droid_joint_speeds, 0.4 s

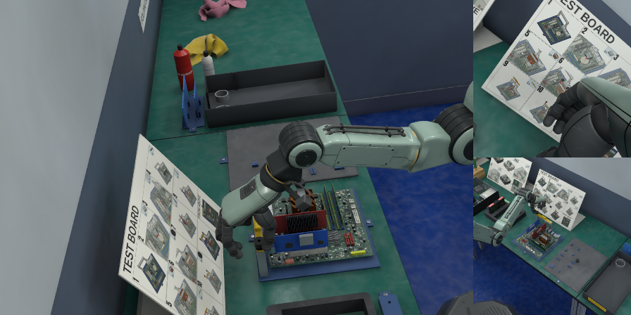R joints -22 27 81 -6 -72 10, 709 252 110, 0 0 -100, 98 21 0, 39, tips 18 22 150, 31 81 150, 8 81 149, -13 48 79. Torso joints 709. Base. Camera 491 1070 991, 20 -77 -61, -98 -16 -12

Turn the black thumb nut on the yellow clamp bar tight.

[0.11, 0.06, -0.09, 0.07, 0.05, -0.11, 0.77, 0.002, 0.017, -0.004, 0.000, 0.000, 0.000, 0.000, 0.000, 0.000, 0.000, 0.000, 0.000, 0.000, 0.000, 0.000, 0.002]
